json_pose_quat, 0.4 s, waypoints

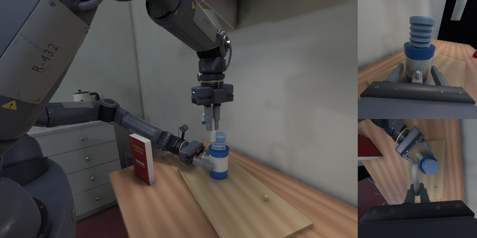R 558 -194 220, 0 0 -100, 94 -35 0, 11. L 611 -158 60, 31 -94 -16, -95 -31 -1, 74. Base. Camera 195 -509 387, 58 76 -29, 79 -61 -5
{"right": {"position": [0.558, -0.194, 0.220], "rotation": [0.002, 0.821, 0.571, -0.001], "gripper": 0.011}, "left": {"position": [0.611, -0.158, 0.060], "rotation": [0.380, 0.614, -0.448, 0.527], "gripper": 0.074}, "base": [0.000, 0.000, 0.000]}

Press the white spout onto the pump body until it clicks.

{"right": {"position": [0.594, -0.122, 0.171], "rotation": [0.000, 0.643, 0.766, 0.000], "gripper": 0.000}, "left": {"position": [0.601, -0.127, 0.059], "rotation": [0.383, 0.612, -0.451, 0.525], "gripper": 0.034}}
